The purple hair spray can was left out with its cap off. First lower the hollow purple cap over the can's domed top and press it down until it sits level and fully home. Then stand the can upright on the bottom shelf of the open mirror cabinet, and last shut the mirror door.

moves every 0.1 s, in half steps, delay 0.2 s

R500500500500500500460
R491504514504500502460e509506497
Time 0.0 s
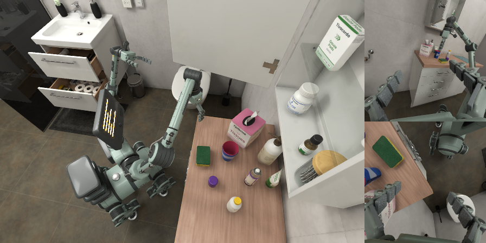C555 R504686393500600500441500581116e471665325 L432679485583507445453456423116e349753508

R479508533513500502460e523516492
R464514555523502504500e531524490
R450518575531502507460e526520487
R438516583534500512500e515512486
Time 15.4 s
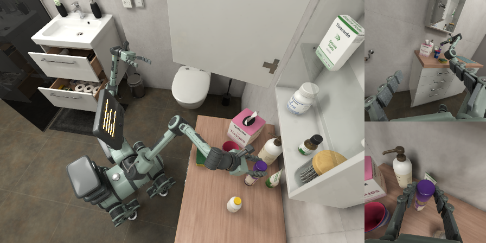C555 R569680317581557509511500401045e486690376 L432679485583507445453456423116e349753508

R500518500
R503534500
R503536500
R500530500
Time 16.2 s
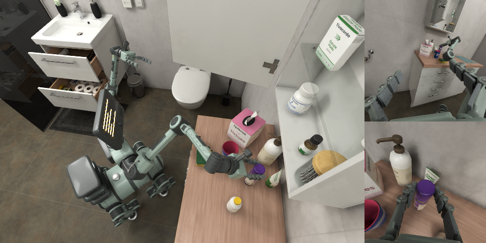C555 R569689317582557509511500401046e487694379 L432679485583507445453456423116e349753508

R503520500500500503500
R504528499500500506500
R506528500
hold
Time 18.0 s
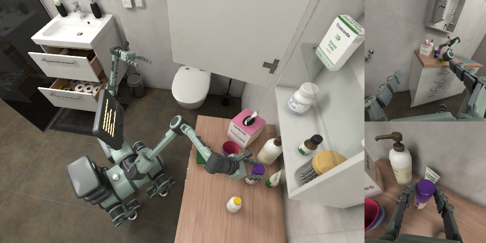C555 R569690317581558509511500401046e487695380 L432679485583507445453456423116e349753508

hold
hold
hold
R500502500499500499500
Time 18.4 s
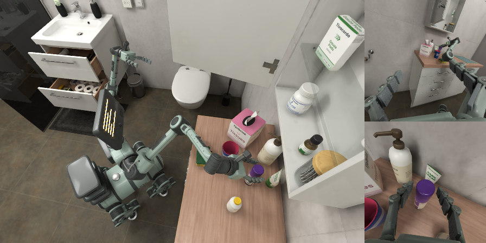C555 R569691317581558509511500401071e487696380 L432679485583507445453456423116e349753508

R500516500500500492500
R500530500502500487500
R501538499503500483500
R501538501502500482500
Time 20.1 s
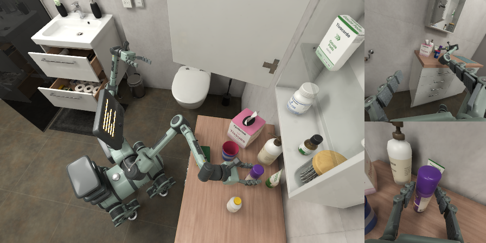C555 R569702317590542510511500401048e487703387 L432679485583507445453456423116e349753508

hold
hold
R500496500 L500496500
R500488500e503490500 L500486500e500486500
R500472500e503474500 L500474500e499472499
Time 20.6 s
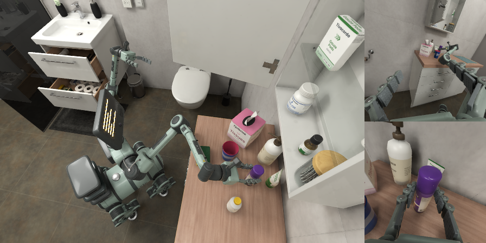C555 R569702317590542510511500401046e487703387 L432679485583507445453456423116e349753508

R500458500e500460500 L499460499e499460499
R500450500e499454499 L500452500e504452502
R500448500e499454499 L500448500e504450502
R500452500e499456499 L500452500e501454501
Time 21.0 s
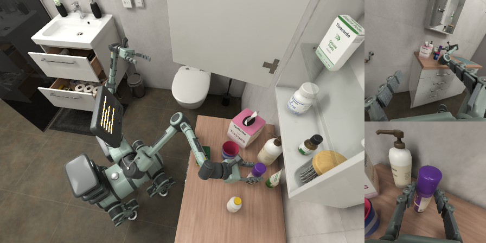C555 R569695317590542510511500401046e487698387 L432672485583507445453456423116e349747508

R500460500e500462500 L499460501e500462500
R499462501e500462500 L499464501e500464500
R499462501e500462500 L500462500e499462499
R500462500e500462500 L500462500e499462499
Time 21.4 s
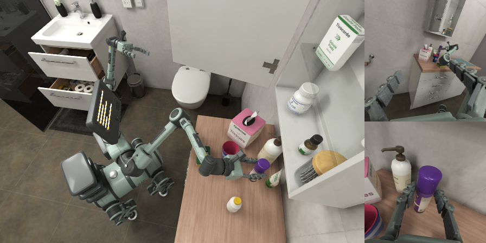C555 R569684317590542510511500401046e487686387 L432661485583507445453456423116e350735508

R500460500e500460500 L500462500e500462500
R500460500e500460500 L500462500e500462500
R500460500e500460500 L500462500e500460500
R500464500e501462501 L500466500e496464498
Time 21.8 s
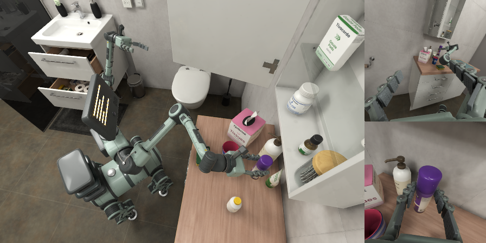C555 R569675317590542510511500401046e487677387 L432652485583507445453456423116e349726508

R500476500e501468504 L500476500e493472498
R500490500 L499488501
L500498500
hold
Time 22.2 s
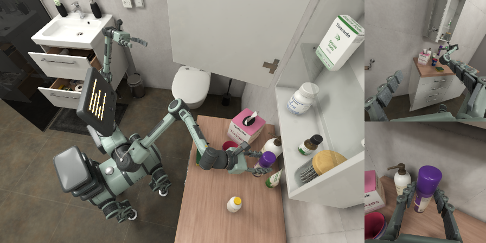C555 R569669317590542510511500401046e487671387 L432647485583507445453456423116e349721508

hold
hold
R489478502
R480456508500502500500
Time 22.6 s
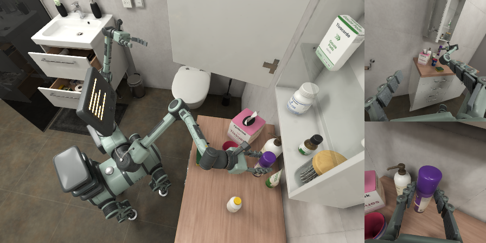C555 R569669317590542510511500401046e487671387 L432647485583507445453456423116e349720508

R470434512500506500500
R464420514500506500500
R463412519499506499500
R464408517499508499500
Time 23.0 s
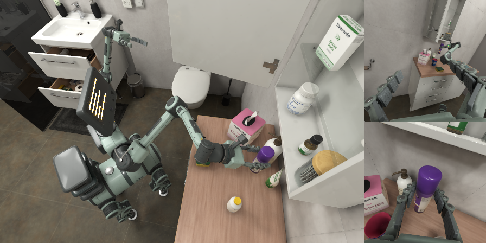C555 R563656320590543507508500400046e483666388 L432647485583507445453456423116e349720508

R472404520500508500500
R481404521501508499500
R491404522501508499500
R498404524499510499500
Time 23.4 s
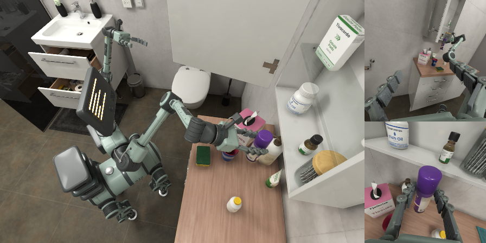C555 R558638323590543502502500400046e478661389 L432647485583507445453456423116e349720508

R505406526499510499500
R513412526500510497500
R516426523500508497500
R516438520500506497500
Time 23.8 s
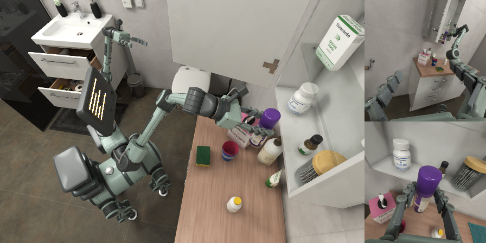C555 R558615330590543494493500400046e475652383 L432647485583507445453456423116e349720508

R514456515500504497500
R511472509500504497500
R506486503
R501496501
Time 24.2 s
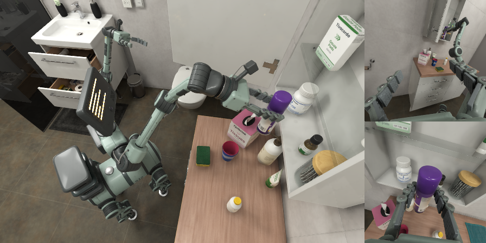C555 R561605333590543490489500401046e475648379 L432647485583507445453456423116e349720508

hold
hold
R521500499
R543500496
R554502493
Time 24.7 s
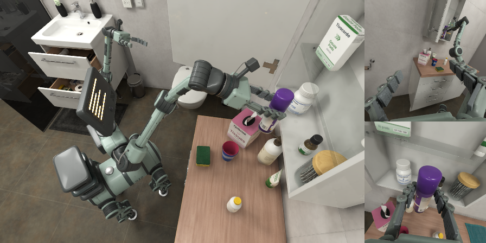C555 R562604333590542490489500401046e476647377 L432647485583507445453456423116e349720508

R558500492
R560498493
R560498493
R558498495
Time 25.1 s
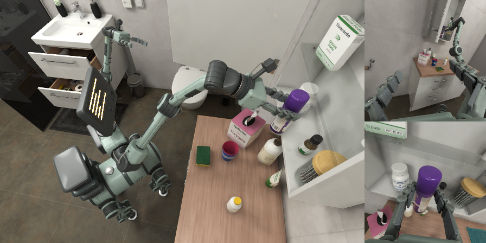C555 R574604332590543490489500401046e480646369 L432647485583507445453456423116e349720508

R553500495
R538504497
R523508498
R508510500
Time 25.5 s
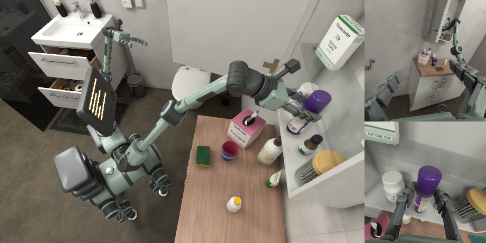C555 R585605330590543489489500401046e484646361 L432647485583507445453456423116e349720508

R503512500500500500500
R500508500
hold
hold
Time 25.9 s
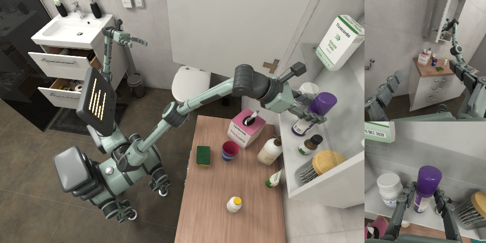C555 R588606330590541490489500401046e485647361 L432647485583507445453456423116e349720508

R503502500500500500500
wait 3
R500500500
hold
hold
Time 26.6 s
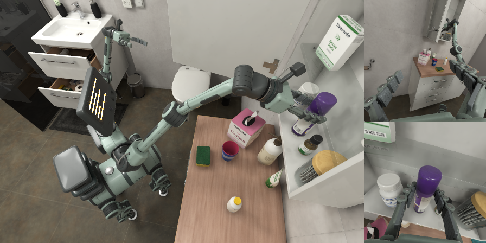C555 R589606330591541490489500401046e485647361 L432647485583507445453456423116e349720508

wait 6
R500500500500500500514
hold
hold
hold
hold
hold
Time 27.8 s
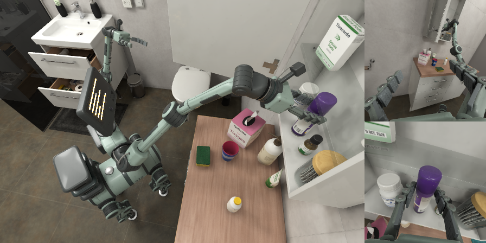C555 R589606330591541490489500401055e485647361 L432647485583507445453456423116e349720508

R490500501
R470498503500500503500
R446494507 L507494496501500499460
R419490507 L522484485504502499460
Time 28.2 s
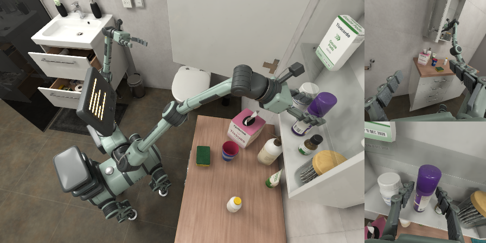C555 R587606330590541490489500401060e485647362 L432647485583507445453456423116e349720508

R404494508500502500460 L539472472509502497460
R397500504500502500460 L558460459513502496460
R400512490499506501460 L571452453514504495460
R408530469497514500500 L575448449516504493460
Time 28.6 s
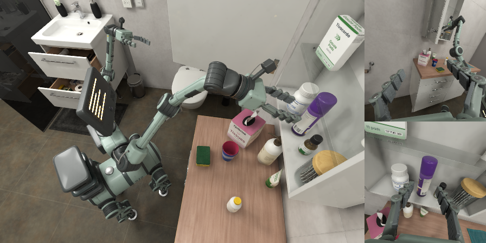C555 R565605332591541490488500401060e476648377 L440641480582509444451462422095e358714509

R417544455499518499460 L575448449516504493460
R422552447497520497460 L574450450513504493460
R424556440497522497500e513548534 L575448449513504493460
R427558440497524497500e529554522 L577448450516504493464
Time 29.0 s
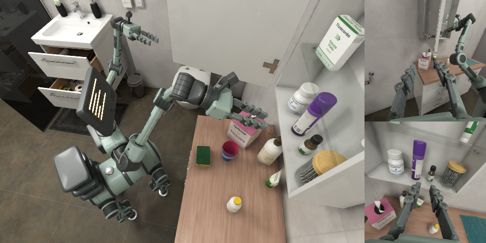C555 R548612325590538480479499402021e472652386 L455631469580513442447472420043e373704509

R430558440497524497500e526550516 L577448450516504493500
R427556440499522496500e535550505 L575448449514504492500
R424554440499522496500e537546498 L574448450514502492500
R427554440497522497500 L574450450513502493500
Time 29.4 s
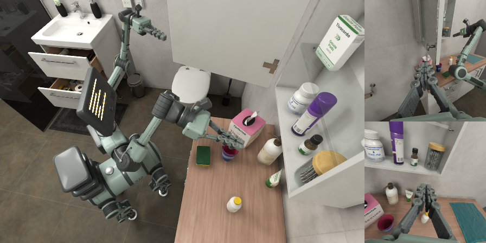C555 R529625310587533463461499408000e478666393 L473618457578517440442486420000e394686501

R427554443497524497500 L569454454513504493500
R427554443497524497500 L558460462511502495500
R431552444497520497500 L545468472509500495500
R441544451499518496500 L532476481504500496500
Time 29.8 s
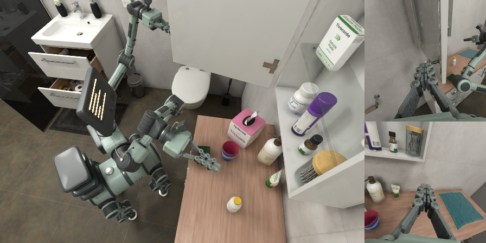C555 R515636300582529450448499414000e481671394 L487609447577520440439496421000e404676493

R453534462500516497500 L520486489503500497500
R468524475499512499500
R481514485
R492504494
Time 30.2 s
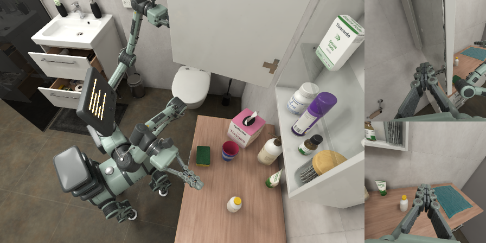C555 R503645289576526440438500422000e484675393 L493605443577521440439500421000e409668486

hold
hold
L492500483
L484500466
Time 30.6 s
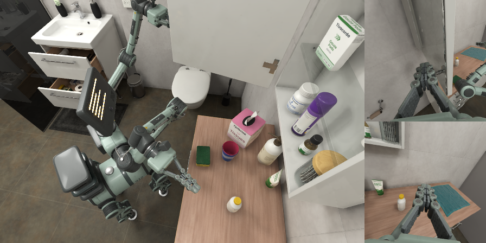C555 R501646289575526439437500422000e484675393 L493605443578521440439500421000e409668486

L479500454
L475500447
L471500434
L467500418500500500500
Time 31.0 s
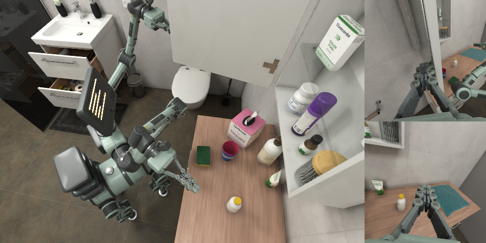C555 R502646289575526439437500422000e484675393 L489605434578521441439500421000e408669487

L469500408
L472500406500500500500e509482483
L478500406e512478478
L482500405500500500500e512474472
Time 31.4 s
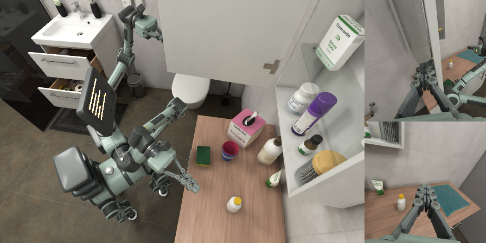C555 R501646289575526439437500422000e484675393 L482605415578521441440500420000e408666485

L487500405
L492500404500500500500
L495500404
L500500404500500500500
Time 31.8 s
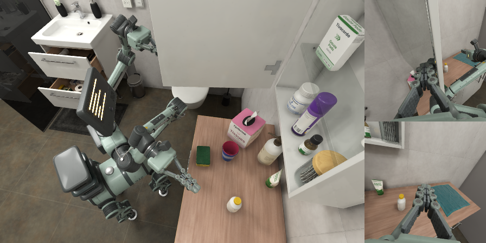C555 R501646289575526439437500422000e484675393 L479605396579521442440500420000e410661480

L509500404500498500500
L514500404
L517500404
L523500407
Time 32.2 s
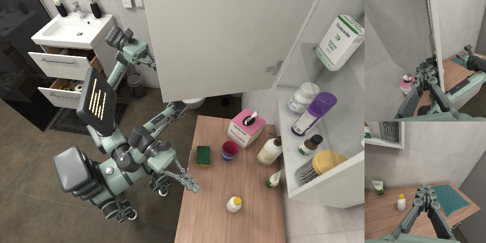C555 R501646289575526439437500422000e484675393 L480605375579521443441500419000e413653469

L527500409499498499500
L531500410
L535500412
L538500418
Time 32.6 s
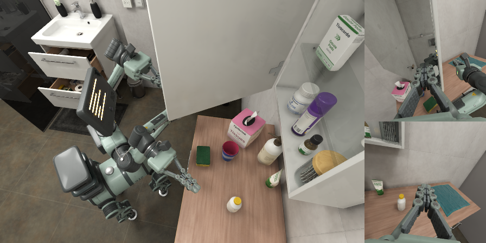C555 R501646289575526439437500422000e484675393 L485605354580521443442500419000e417646454

L538500432
L534498443
L531500451500498500500
L530500456e493486452
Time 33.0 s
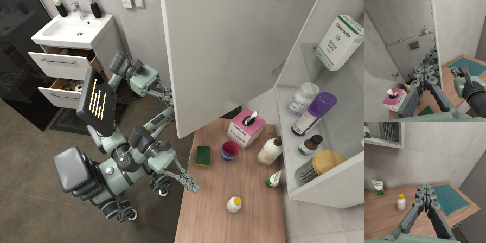C555 R501646289575526439437500422000e484675393 L493605337580521443442500419000e421643437

L525500465e486482464
L518498478e485486475
L509498489499500499500
R500500500
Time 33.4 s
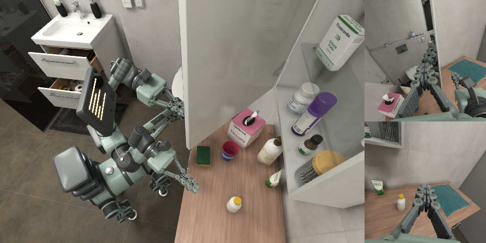C555 R501646289575526439437500422000e484675393 L499605327580522444443500418000e420640426

hold
hold
hold
L482500519
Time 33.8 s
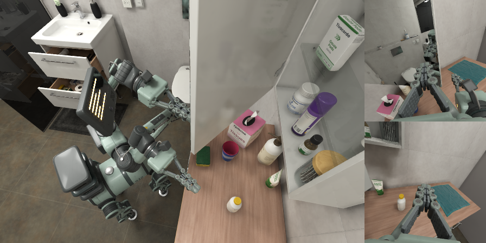C555 R501646289575526439437500422000e484675393 L500605327580521444443500418000e419639424

L465502541500500500540
L457504568501498501540
L453510585503496506540
L457516595504494507540
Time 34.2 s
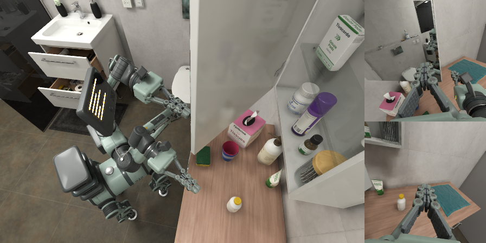C555 R501646289575526439437500422000e484675393 L494605335581521445443500418000e416639435

L461518599504492507540
L464520602503492509540
L464520602504494510540
L464520602505494509540
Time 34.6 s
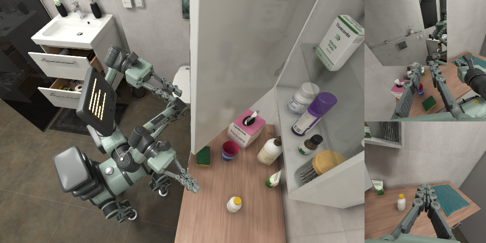C555 R501646289575526439437500422000e484675393 L485609357583525450448499415037e410640455

R499498501 L464518602505492509540
R491482514501494501500 L463518601505492509540
R482462528501488504500 L463520601504492507537
R472442543501480504500 L461518602504492507500
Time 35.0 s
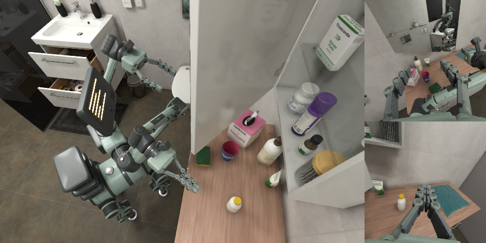C555 R501646289575526440438500422000e484675393 L478613377583531454452499412087e404644467

R464430553503474506500 L461518602504492510500
R460422557503472506500 L463518601504492510500
R460420557503472506500 L463518601504492507500
R461420558503470506500e437434485 L464520602504492507500
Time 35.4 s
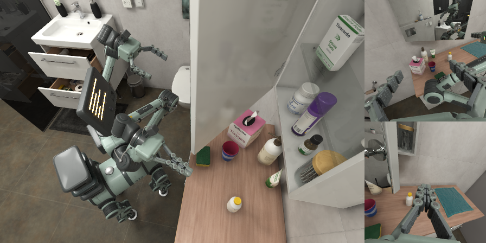C555 R495632299583530453451499413000e475662393 L469617400584536460458499409116e395650481

R463420560503470506500 L464520602505492509500
R464420558504470504500 L464518599505492509500
R471426560503472503500 L466518595504492507500
R502448561501480501500 L469516584504494507500
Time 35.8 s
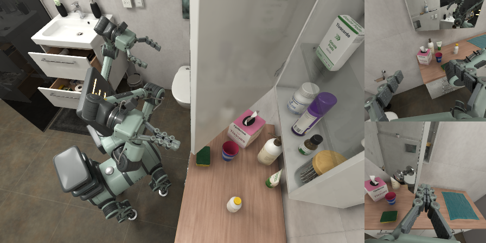C555 R486614312589536473471499404000e460647390 L461621422584542466463500407116e384658492

R539472559501488501500 L477514571503496506500
R568490535 L486510552501496504500
R579498505 L490506534501496504500
R579500467 L494502514
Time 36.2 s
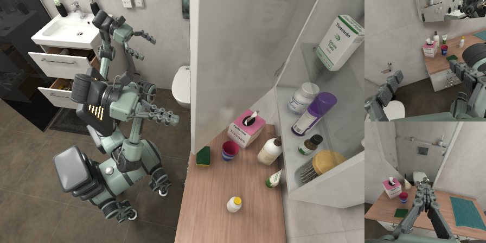C555 R489604325591538485484500401000e452642389 L455625440584546470466500406116e376665499

R577500442
R574500430499502499500
R577502430
R577502436e544494453
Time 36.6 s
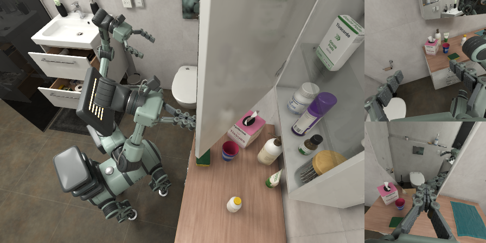C555 R508604315591538485484500401000e462642383 L454625443584547471468500405116e373667500

R575500443e541496453
R574500450e535498459
R571500456
R568500461501502499500
